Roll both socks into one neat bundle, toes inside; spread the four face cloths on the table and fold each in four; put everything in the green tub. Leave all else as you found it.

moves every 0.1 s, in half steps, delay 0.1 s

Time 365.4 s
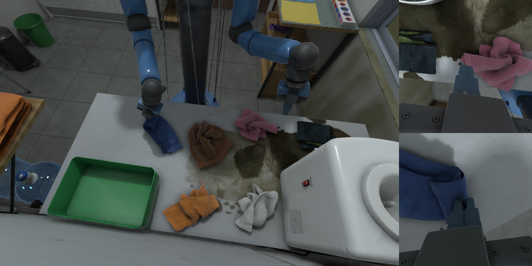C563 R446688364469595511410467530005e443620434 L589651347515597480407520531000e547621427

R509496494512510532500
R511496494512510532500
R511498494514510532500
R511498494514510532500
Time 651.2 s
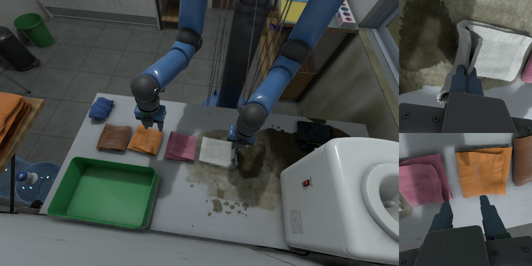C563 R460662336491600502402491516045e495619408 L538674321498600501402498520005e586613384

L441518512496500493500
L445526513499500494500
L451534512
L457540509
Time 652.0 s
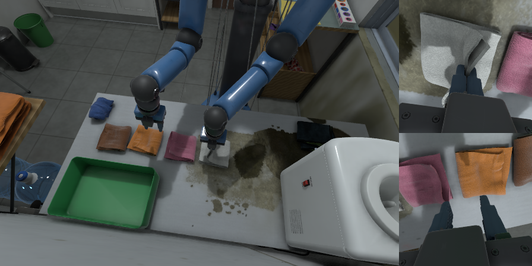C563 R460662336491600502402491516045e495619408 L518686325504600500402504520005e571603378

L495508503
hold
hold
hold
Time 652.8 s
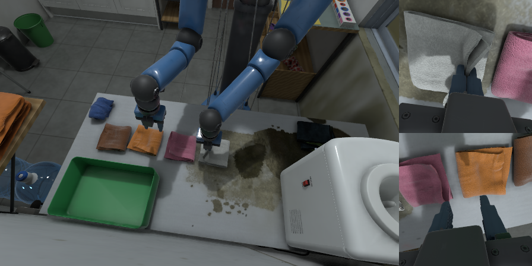C563 R460662336492600502402491516045e495619408 L514691326504600500402504520005e565596374

L492508502
hold
R500498502
hold
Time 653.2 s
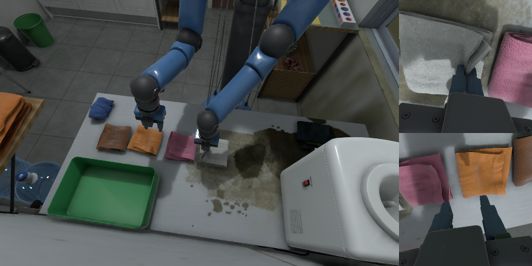C563 R460662336492600502402491516045e495619408 L513692326504600500402504520005e562594373

L500500502500500500531
R500500500 L496500501
L494498501
L490496502
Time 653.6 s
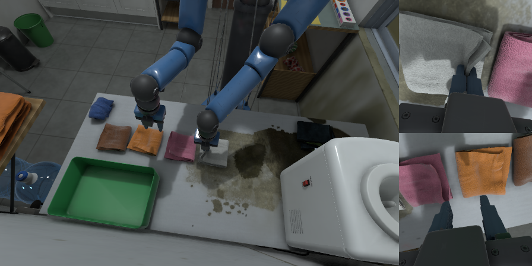C563 R460662336492600502402491516045e495619408 L512692327503600500402503520005e562593372

L491498504
L490494502
L490492502
L490490502
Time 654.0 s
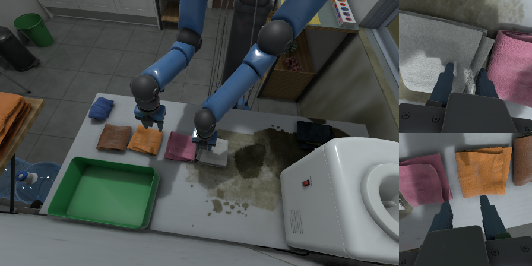C563 R460662336492600502402491516045e495619408 L510691327504600500402504520036e559589371

L492484502
L494474501
L496466503
L498456500
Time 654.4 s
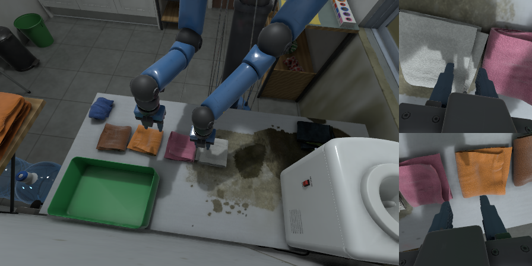C563 R460662336492600502402491516045e495619408 L509687327504600500402504520036e561593374

L500452500
L500468500
hold
L500500502
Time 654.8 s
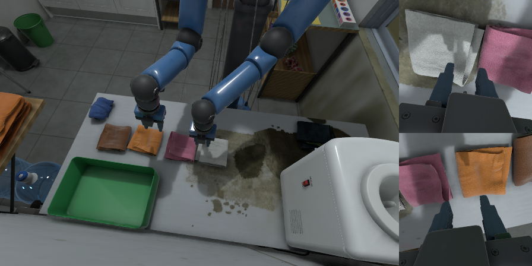C563 R460662336492600501402491516045e495619408 L508679327503600500402503520036e565599377

hold
hold
L517490505496500501500
L536480509490498502500
L554474516489498504500
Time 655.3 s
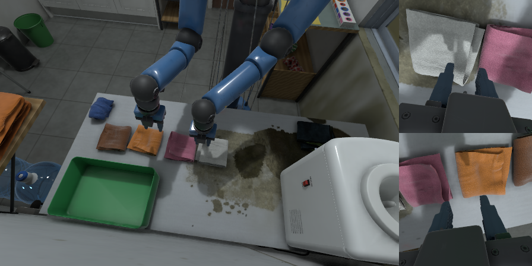C563 R460662336492600502402491516045e495619408 L510679328503600499402504520036e567601379

L567468519487498505500
L576464522485498505500
L580460523483496505500
L584460520485496505500
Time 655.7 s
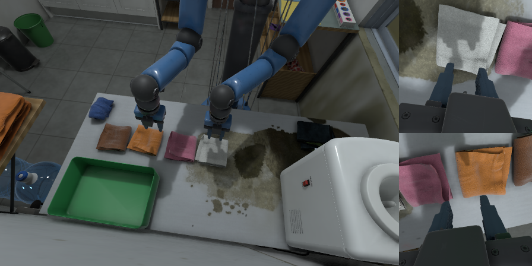C563 R460662336492600502402491516045e495619408 L525671332499599487402501518036e587617395

L586462513488498502500
L589464509488498502500
L591464506486500503500
L593464504486500501500
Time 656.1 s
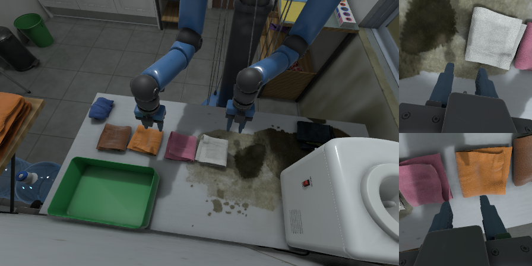C563 R460662336492600502402491516045e495619408 L542663335496598479401500516036e599621404

L592464502488500500500
L592466502490500500500
L592466502490500500500
L590466501490498500500
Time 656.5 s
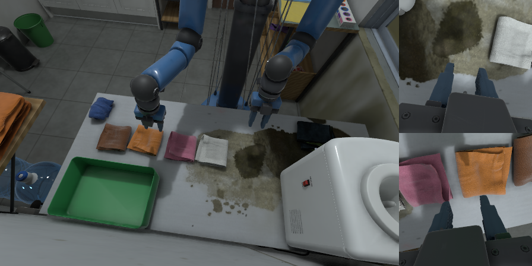C563 R460662336492600501402491516045e495619408 L562655335495595470401500517036e610624415

L590466501490498500500
L590466501490500500500
L592466500490500500500
L592466500490500502500
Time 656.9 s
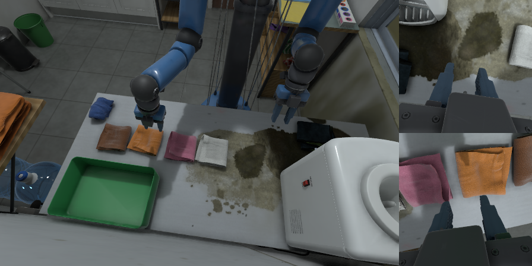C563 R460662336492600502402491516045e495619408 L582648336494593463401500516036e616623425

L590466501490500502500
L590466501490498500500
L592466500490498500500
L592466500488500500500
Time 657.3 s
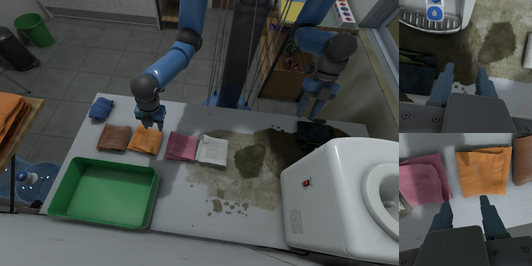C563 R460662336492600501402491516045e495619408 L604639336492589455401500516036e613622434

L590466501490500500500
L578470501492500500500
L561476500494500499500
L538486499496498499500
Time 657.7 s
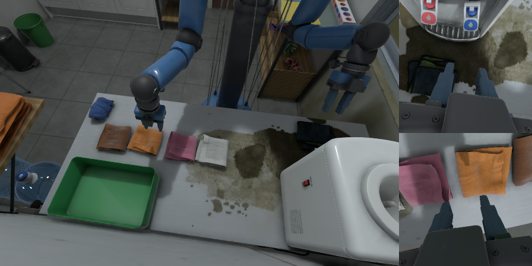C563 R460662336492600501402491516045e495619408 L621633336491586449401500517036e609622433

hold
hold
L500500500500500500500
L500500502
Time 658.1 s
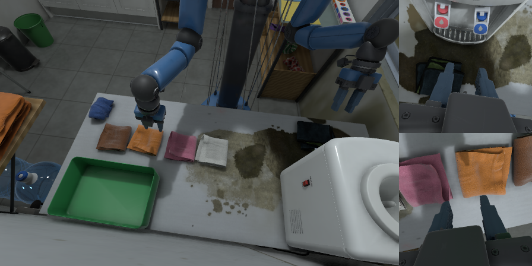C563 R460662336492600502402491516045e495619408 L626631336492585447401501516036e608622431

R500500500 L500502500
R500510500e500512502 L500510500e500510500
R500526500e500528502 L500526500e500526500
R500540500e500540502 L500540500e500538502
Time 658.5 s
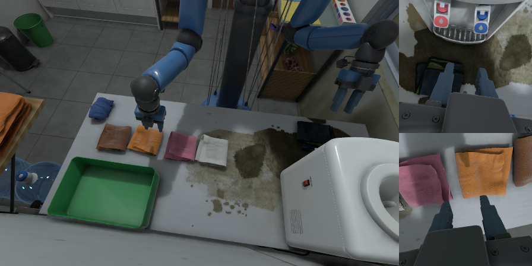C563 R460665336491600501402491516045e495621408 L626634336492585447401500516036e608625432

R500550500e501542504 L500548500e499540504
R500550500e501542504 L500550500e497540507
R500542500e500542502 L500544500e498540502
R500538500e500542502 L500538500e500542500
